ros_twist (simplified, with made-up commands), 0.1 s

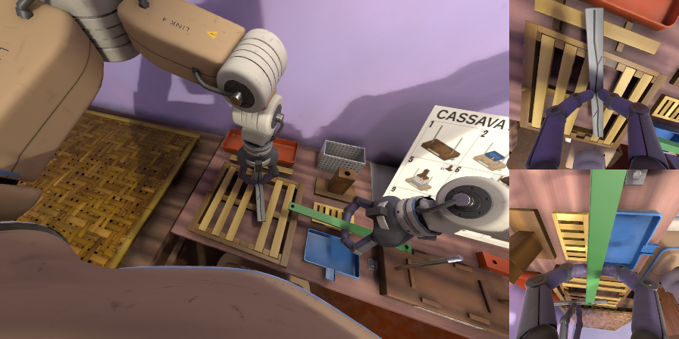R 279 -146 72, 9 35 -93, -100 6 -8, 12, tips 0 -15 128, 0 14 130. L 343 81 74, 2 0 -100, 32 -95 1, 6, tips 0 14 145, 0 -8 145. Base. Head 16 55. Camera 99 19 495, 55 16 -82, 27 -96 0

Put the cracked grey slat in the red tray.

right_twist: {linear: {x: 0.000, y: 0.000, z: 0.000}, angular: {x: 0.00, y: 0.00, z: 0.00}}
right_gripper: {position: 0.000}
right_thumb: {thumb_x: 0.000, thumb_y: 0.000, thumb_z: 0.000}
right_index: {index_x: 0.000, index_y: 0.000, index_z: 0.000}
left_twist: {linear: {x: 0.105, y: 0.026, z: 0.002}, angular: {x: -0.05, y: -0.03, z: 0.76}}
left_gripper: {position: 0.000}
left_thumb: {thumb_x: 0.000, thumb_y: 0.000, thumb_z: 0.000}
left_index: {index_x: 0.000, index_y: 0.000, index_z: 0.000}
cmd_vel: {linear: {x: 0.000, y: 0.000}, angular: {z: 0.00}}
head: {pan: 0.00, tilt: 0.00}
